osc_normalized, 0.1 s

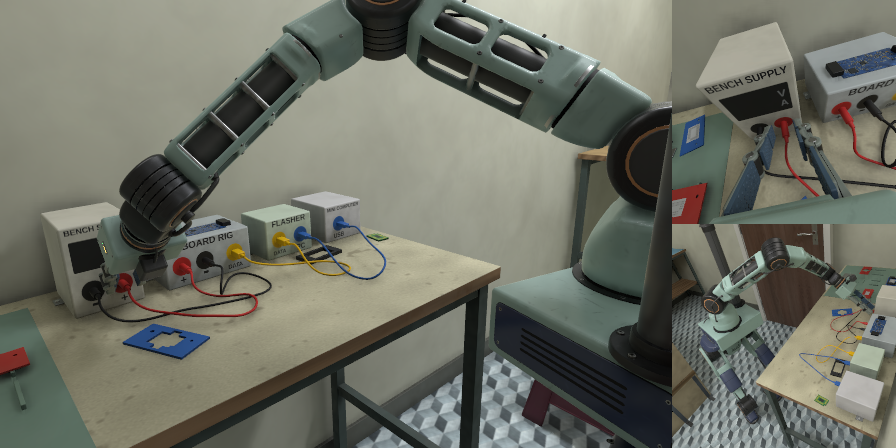R 493 552 58, 76 21 -62, 28 -96 1, 34. Camera -280 525 340, 88 -39 -28, -42 -91 -4

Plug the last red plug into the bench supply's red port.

[-0.008, -0.004, 0.012, 0.000, 0.000, 0.000, 0.50]
